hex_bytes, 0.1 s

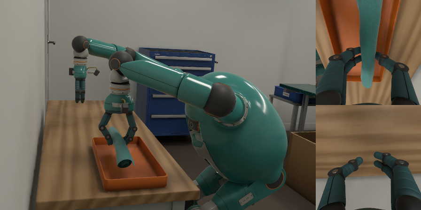R -322 329 1479, 0 100 1, 25 1 -97, 25, tips 0 -22 145, 12 21 147, -12 20 147. L -100 346 1003, 0 100 0, -97 0 -26, 26, tips 0 23 146, 12 -21 147, -12 -20 148. Base. Camera 422, 1 22 97, 100 -7 0

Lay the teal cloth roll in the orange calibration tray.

800800800800800800CD18008008008008008008008008008057F88267FD7FD7F2E8E800800800800800800800800800800800800
